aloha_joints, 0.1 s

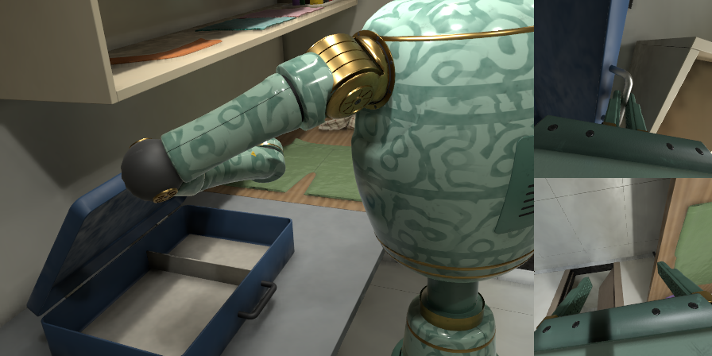R joints -1 6 16 120 35 -122 76, 360 -409 183, 27 -32 -91, 77 64 0, 110. L joints 37 72 -77 138 3 -132 60, 400 397 414, 82 56 14, -11 -8 99, 10. Torso joints 468. Base. Camera -601 719 748, 81 -43 -39, -50 -86 -9
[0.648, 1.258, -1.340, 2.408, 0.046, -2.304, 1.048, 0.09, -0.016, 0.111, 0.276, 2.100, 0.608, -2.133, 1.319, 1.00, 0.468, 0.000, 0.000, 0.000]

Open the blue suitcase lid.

[0.697, 1.263, -1.339, 2.352, 0.000, -2.230, 1.027, 0.07, -0.013, 0.113, 0.277, 2.094, 0.609, -2.131, 1.318, 1.00, 0.468, 0.000, 0.000, 0.000]
